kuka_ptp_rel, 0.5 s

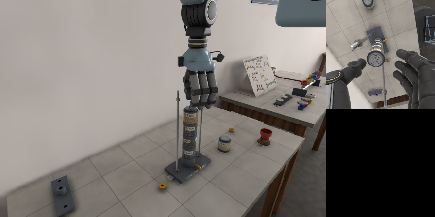R joints -23 57 -35 122 -104 -30 -58, 578 -62 322, -1 1 -100, -97 25 1, 69, tips 0 -48 176, 30 44 178, 0 45 178, -30 44 178. Torso joints 890. Base. Camera 107 344 568, 79 -46 -42, -51 -86 -2

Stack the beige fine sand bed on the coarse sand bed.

PTP_REL {A1 7.11, A2 -1.93, A3 3.23, A4 10.33, A5 17.71, A6 4.18, A7 -25.71}
GRIP(68.5)
